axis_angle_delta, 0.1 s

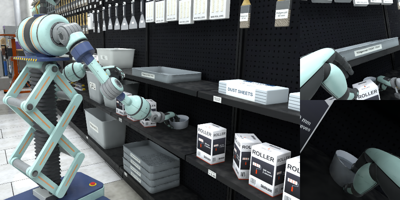R 599 -486 483, 57 -7 -82, 81 -15 57, 2, tips 15 32 125, 22 49 125, 4 50 125, -12 59 121. L 451 -152 757, 15 -65 -75, -73 44 -53, 34, tips 15 -22 124, 21 -71 126, 4 -71 125, -12 -72 121. Camera -800 -1493 1008, 74 64 -21, 65 -76 0

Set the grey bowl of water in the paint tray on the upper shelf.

right position: 0.0 0.0 0.1; rotation: -0.37 -0.93 -0.01 0.2; gripper: 0.0; thumb: 0.1 1.3 -0.4; index: -0.1 -0.6 -0.2; middle: 0.0 -0.2 -0.1; ring: 0.0 0.0 0.0
left position: 0.0 0.0 0.0; thumb: 0.0 0.1 0.0; index: 0.0 0.0 0.0; middle: 0.0 0.0 0.1
